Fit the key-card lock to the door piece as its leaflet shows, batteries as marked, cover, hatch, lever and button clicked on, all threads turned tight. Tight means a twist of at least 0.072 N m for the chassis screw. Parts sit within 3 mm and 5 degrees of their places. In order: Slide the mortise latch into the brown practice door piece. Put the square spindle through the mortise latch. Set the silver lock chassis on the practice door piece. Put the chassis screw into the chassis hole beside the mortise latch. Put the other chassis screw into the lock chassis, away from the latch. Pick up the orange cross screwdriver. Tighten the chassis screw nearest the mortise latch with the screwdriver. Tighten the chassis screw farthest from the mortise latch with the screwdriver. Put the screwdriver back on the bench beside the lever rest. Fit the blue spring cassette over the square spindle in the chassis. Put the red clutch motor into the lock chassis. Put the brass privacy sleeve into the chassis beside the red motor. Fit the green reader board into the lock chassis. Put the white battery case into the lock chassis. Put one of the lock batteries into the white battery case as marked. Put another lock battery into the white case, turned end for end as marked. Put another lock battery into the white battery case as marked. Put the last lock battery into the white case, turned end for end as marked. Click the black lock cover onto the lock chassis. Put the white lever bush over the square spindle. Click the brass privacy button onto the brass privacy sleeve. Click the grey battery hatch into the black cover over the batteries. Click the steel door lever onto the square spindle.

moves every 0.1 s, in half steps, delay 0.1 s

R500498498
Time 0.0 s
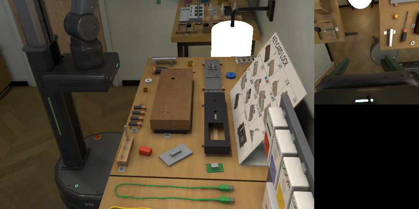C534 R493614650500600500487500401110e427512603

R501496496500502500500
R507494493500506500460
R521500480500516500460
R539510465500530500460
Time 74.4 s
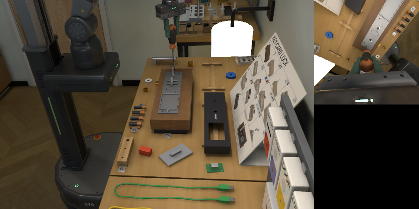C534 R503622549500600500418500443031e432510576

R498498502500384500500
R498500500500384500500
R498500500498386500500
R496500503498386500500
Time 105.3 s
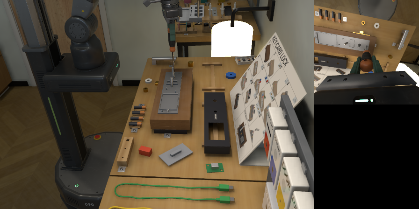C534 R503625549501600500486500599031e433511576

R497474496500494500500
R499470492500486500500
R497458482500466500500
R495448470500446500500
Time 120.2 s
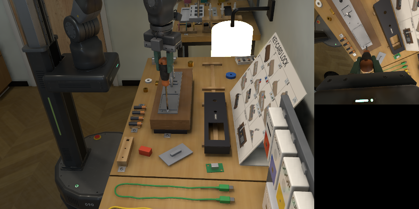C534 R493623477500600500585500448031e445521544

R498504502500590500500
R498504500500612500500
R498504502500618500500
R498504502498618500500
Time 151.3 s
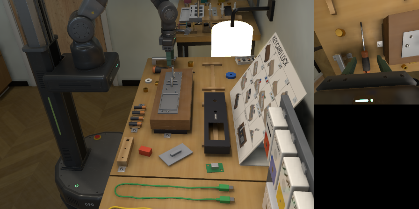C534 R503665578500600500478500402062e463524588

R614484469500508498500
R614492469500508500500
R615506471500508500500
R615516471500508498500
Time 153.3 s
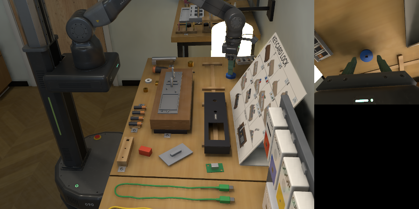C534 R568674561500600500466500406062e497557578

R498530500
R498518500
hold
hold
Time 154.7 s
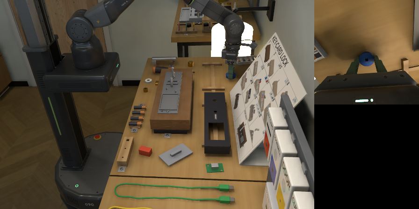C534 R568680561500600500469500405045e499561578

R498494500
R496486501
R483474497500498500500
R468462489
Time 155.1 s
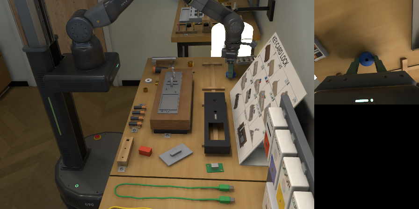C534 R567678561500600500469500405045e499560578

R442452479500496500500
R420446471500494500500
R403442465500492500500
R395442465500492502500
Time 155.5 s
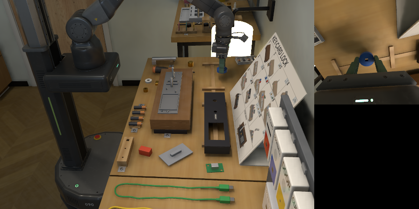C534 R554668556501600500472500404045e491548576

R392444463500492502500
R392446463500492502500
R390444462500492500500
R390446462500492500500
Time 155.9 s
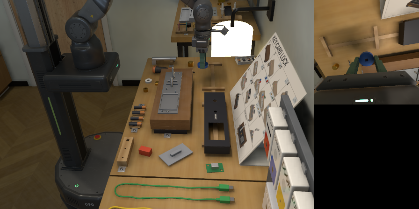C534 R532657548501600500478500402045e475532572

R390454462500492500500
R395464465498492502500
R412482470498492502500
R433498477
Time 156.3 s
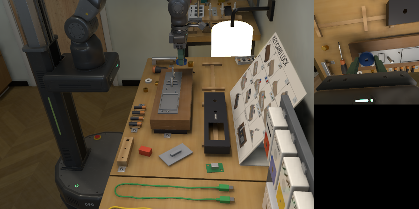C534 R511648542501600500484500401045e456520569

R459508487
R481508493500498500500
R493506497
hold
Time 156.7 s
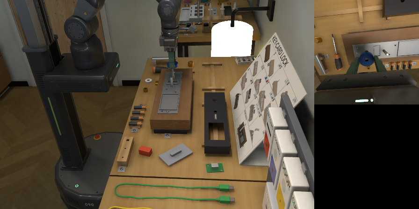C534 R502649538501600500486500401045e452518568

hold
R498498502
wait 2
R498500500
R498504500500500502500
R498506500
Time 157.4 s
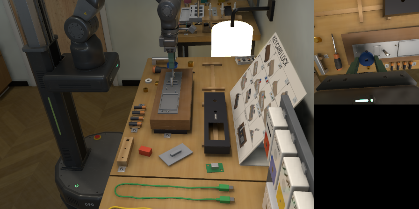C534 R501650538501600500487500401045e452518568

R500508502
R500510502
R498512500
R498510500
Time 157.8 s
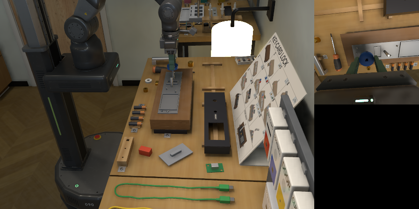C534 R502652538500600500486500401045e454519567

R498510500
R498510502
R498510502
R498510500
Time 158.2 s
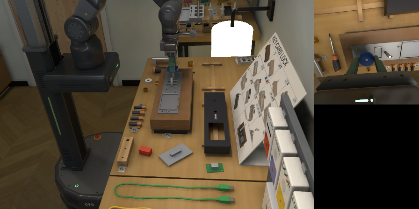C534 R502654538500600500486500401045e456520567

R498510500
R498510500
R498510502
R498510502
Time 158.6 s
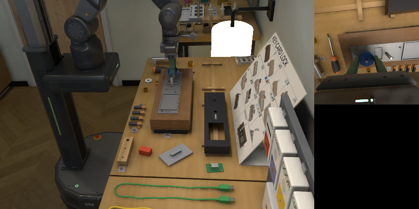C534 R502657538500600500486500401045e458521566

R498510502
R498510500
R498510500
R498510500
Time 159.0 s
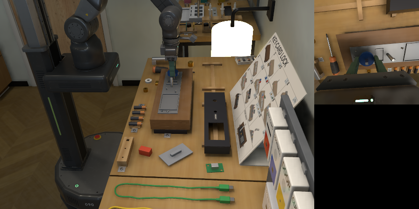C534 R502659538500600500487500401045e460522566

R498510500
R498512500
R498512500
R498510500
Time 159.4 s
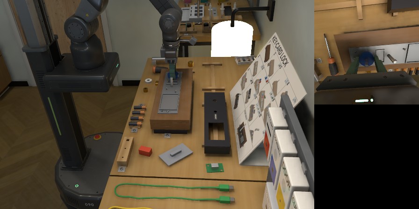C534 R502662538500600500486500401045e462524565

R498506500
R498504502
R498502502
hold
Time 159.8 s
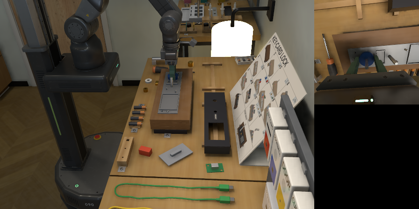C534 R502663538500600500486500401045e463525565

R498502502500500500500
hold
hold
R498498500
hold
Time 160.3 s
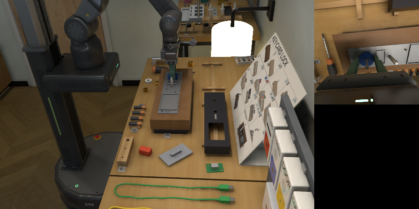C534 R502663538500600499487499401045e464525565

hold
hold
R500500500500500500510
R498500500500500500509
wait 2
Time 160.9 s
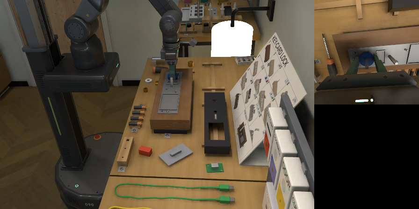C534 R501663538499600500486500401045e463525565

hold
hold
R500498500
R500496502
R498492502
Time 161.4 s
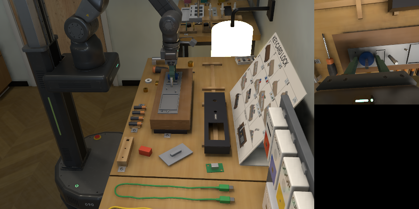C534 R502663538500600500486500401054e463525565

R498488500
R498484500
R498480500
R496470499500500500484
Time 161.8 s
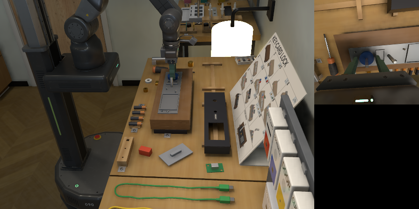C534 R502661538500600500486500401054e462524566

R494452489
R489440473500502500500
R479442449500506500500
R471458424500508500500
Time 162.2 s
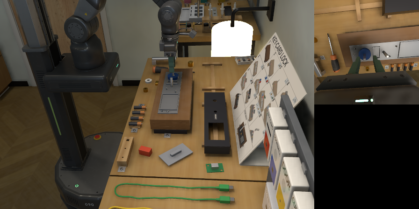C534 R501652536500600500486500401038e454519566

R465484400500508500500
R461504387500510500500
R460514381500512500500
R458520381498510500500
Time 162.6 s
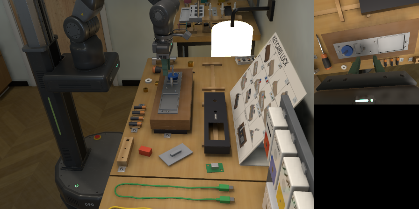C534 R494648516500600501480501402038e450519557

R456522382498510500500
R458524381498510500500
R458524381498510500500
R458524383498510500500
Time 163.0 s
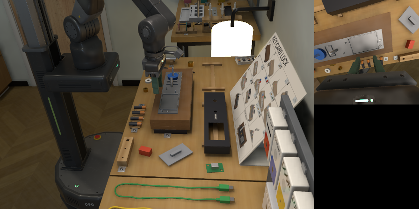C534 R486651494500600501473501404038e450524542

R458524383498512500500
R459528385500512500500
R461534387500510500500
R462542397498508500500
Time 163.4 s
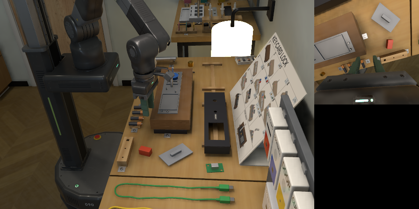C534 R476658465500600501464501407038e450533525

R470546416498508500500
R478542439498506500500
R486530466
R493518485498502500500
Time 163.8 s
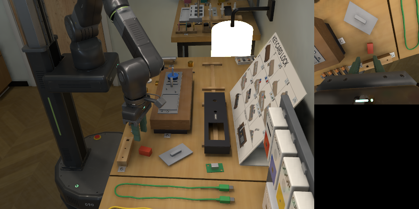C534 R469667446500600501459501409038e449544510

hold
hold
R498498502
hold
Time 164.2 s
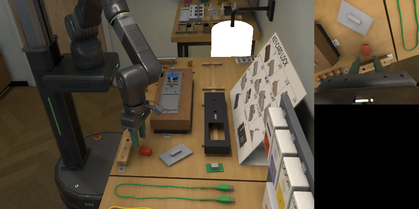C534 R469670444500600500458500409038e449547508

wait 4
R500506502
R500518502
R502530502
R502536502
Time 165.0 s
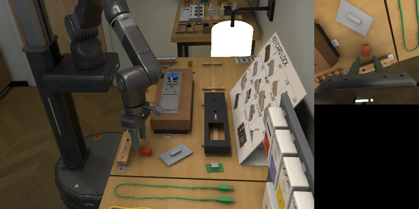C534 R469672444500600500458500409038e450548508

R500530502
R498516500
R498506502
hold
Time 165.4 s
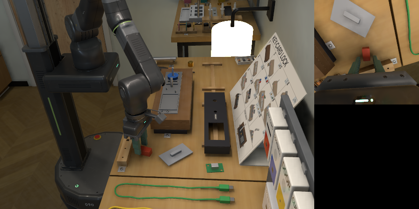C534 R469678444500600500458500409038e451551505

hold
R498498502500500500479
hold
hold
hold
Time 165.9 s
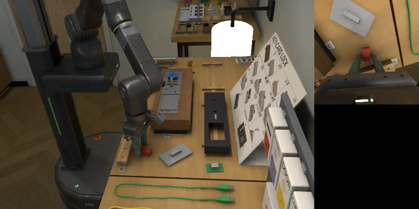C534 R469678444500600500458500409038e451552505

hold
hold
R498498500500500498495
hold
hold
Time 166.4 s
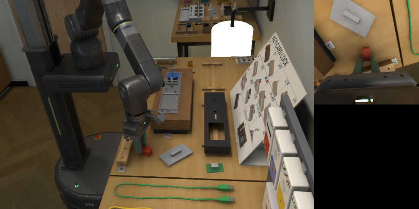C534 R469678444500600500458500409021e451552505

hold
R498494502
R501486504
R502472514
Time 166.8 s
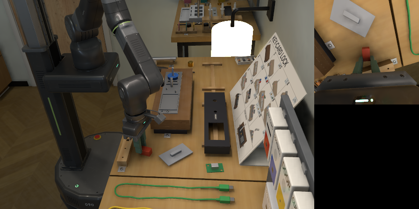C534 R469678444500600500458500409021e451551505

R507456527500498500500
R514440550500494500500
R520432570500492500500
R525432587500492500500
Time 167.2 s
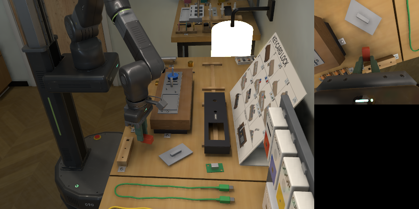C534 R472668452500600500461500408021e450544511

R529438599500490500500
R532452608500490500500
R535462612500488500500
R536470616502488500500
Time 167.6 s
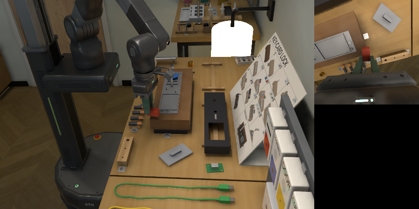C534 R478656473500600499467499406021e450531528

R534474616502488500500
R534476618502488500500
R536476618500488500500
R536478618500488500500
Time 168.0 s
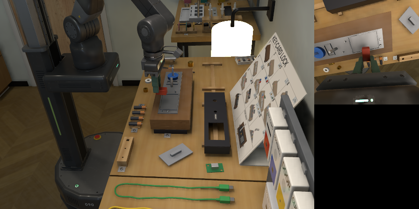C534 R485651494500600500475500403021e450523544

R534482616502488500500
R532490608502490500500
R528502593502492500500
R519518568500494500500
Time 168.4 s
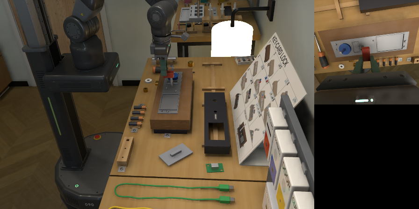C534 R494648520500600500484500401021e449518558

R511532541500496500500
R505540519
R501540506
R500530500
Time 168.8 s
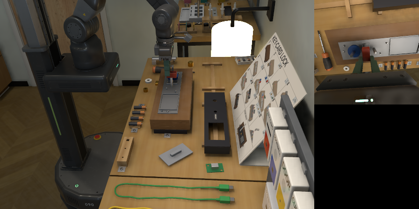C534 R496655528500600500486500401021e454520562

R498518500
hold
R498500500
hold
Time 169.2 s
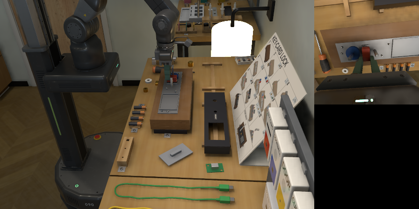C534 R496659528500600500486500401021e458522560

hold
R498500500
R498502500500498498500
R498504500
R498506500
R498510500
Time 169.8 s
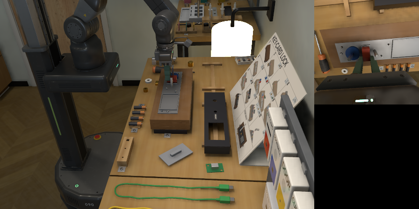C534 R496659528500600500487500401021e458522560

R498510502
R498508502
hold
hold
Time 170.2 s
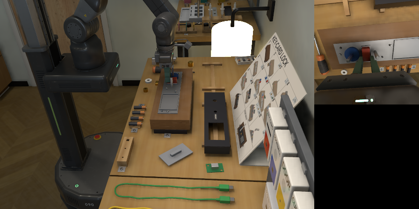C534 R496662528500600500487500401021e460523560

R498500500500500500510
R498500500500500500506
hold
hold
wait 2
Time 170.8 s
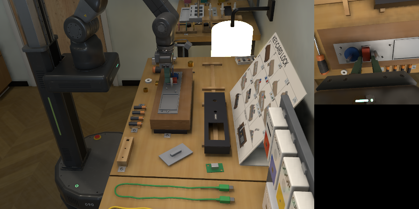C534 R496662528500600500487500401027e460524559

hold
R498494502
R498490502
R498486500
R498484500
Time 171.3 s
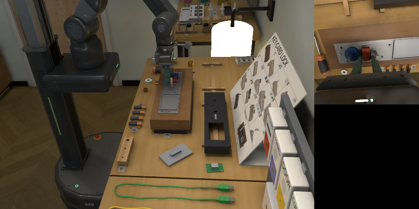C534 R496661528500600500487500401027e459523560

R498482500
R498478502500498500500
R496466503500496500500
R492458503500490500510
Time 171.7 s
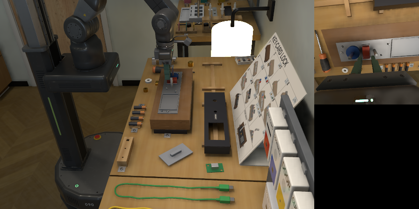C534 R496657528500600500488500401027e456521561

R483464509500472500500
R470482517500452500500
R458504525500430500500
R450522529500412500500
